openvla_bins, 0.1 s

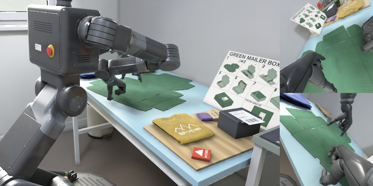R -128 27 1324, 1 91 42, 51 -36 78, 27, tips 16 18 107, 16 76 107, 6 44 74, -10 40 66, -22 39 60. L -45 -82 1473, -5 94 35, -93 -17 33, 71, tips 15 12 123, 15 -104 124, 6 -44 75, -10 -40 67, -22 -39 60. Base. Camera 1253, 4 -94 -34

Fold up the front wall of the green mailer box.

128 128 128 128 128 128 72 128 128 128 128 128 128 128 128 128 128 128 128 128 128 128 128 134 130 128 128 128 189 128 128 128 128 128 128 128 128 128 128 128 128 128 128 128 128 128 128
